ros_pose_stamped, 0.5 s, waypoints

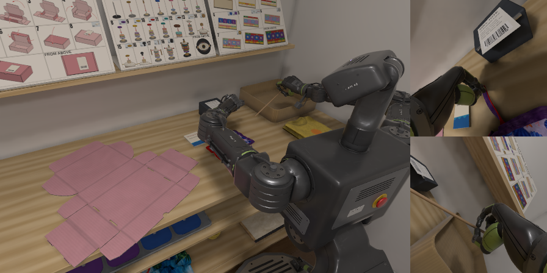R 665 -317 918, 74 -13 -66, 64 43 64, 0, tips 20 36 107, 21 52 108, 7 45 63, -10 42 56, -22 42 51. L 674 77 766, 1 16 -99, -93 -36 -7, 0, tips 16 -50 120, 24 -48 125, 6 -48 124, -10 -43 56, -22 -42 51. Base. Camera -291 546 1466, 75 -34 -57, -40 -91 2
right_pose: {position: {x: 0.6655, y: -0.3169, z: 0.9183}, orientation: {x: 0.508, y: 0.755, z: 0.170, w: 0.377}}
right_gripper: {position: 0.0000}
right_thumb: {thumb_x: 0.0197, thumb_y: 0.0364, thumb_z: 0.1066}
right_index: {index_x: 0.0213, index_y: 0.0519, index_z: 0.1079}
right_middle: {middle_x: 0.0065, middle_y: 0.0446, middle_z: 0.0627}
right_ring: {ring_x: -0.0100, ring_y: 0.0425, ring_z: 0.0560}
right_little: {little_x: -0.0219, little_y: 0.0415, little_z: 0.0508}
left_pose: {position: {x: 0.6742, y: 0.0774, z: 0.7664}, orientation: {x: -0.823, y: 0.563, z: 0.044, w: 0.069}}
left_gripper: {position: 0.0000}
left_thumb: {thumb_x: 0.0157, thumb_y: -0.0504, thumb_z: 0.1200}
left_index: {index_x: 0.0243, index_y: -0.0483, index_z: 0.1250}
left_middle: {middle_x: 0.0057, middle_y: -0.0476, middle_z: 0.1237}
left_ring: {ring_x: -0.0099, ring_y: -0.0429, ring_z: 0.0560}
left_little: {little_x: -0.0219, little_y: -0.0418, little_z: 0.0506}
base: {forward: 0.0000, left: 0.0000, turn_left: 0.000}

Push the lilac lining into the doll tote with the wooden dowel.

right_pose: {position: {x: 0.6652, y: -0.3162, z: 0.9184}, orientation: {x: 0.508, y: 0.755, z: 0.170, w: 0.377}}
right_gripper: {position: 0.0008}
right_thumb: {thumb_x: 0.0216, thumb_y: 0.0448, thumb_z: 0.1024}
right_index: {index_x: 0.0210, index_y: 0.0447, index_z: 0.1036}
right_middle: {middle_x: 0.0066, middle_y: 0.0447, middle_z: 0.0626}
right_ring: {ring_x: -0.0101, ring_y: 0.0427, ring_z: 0.0560}
right_little: {little_x: -0.0215, little_y: 0.0415, little_z: 0.0507}
left_pose: {position: {x: 0.7129, y: 0.0894, z: 0.7651}, orientation: {x: -0.811, y: 0.575, z: 0.018, w: 0.106}}
left_gripper: {position: 0.0003}
left_thumb: {thumb_x: 0.0208, thumb_y: -0.0794, thumb_z: 0.1008}
left_index: {index_x: 0.0167, index_y: -0.0282, index_z: 0.1142}
left_middle: {middle_x: 0.0039, middle_y: -0.0305, middle_z: 0.1125}
left_ring: {ring_x: -0.0101, ring_y: -0.0431, ring_z: 0.0558}
left_little: {little_x: -0.0213, little_y: -0.0421, little_z: 0.0509}
base: {forward: 0.0001, left: 0.0003, turn_left: 0.000}
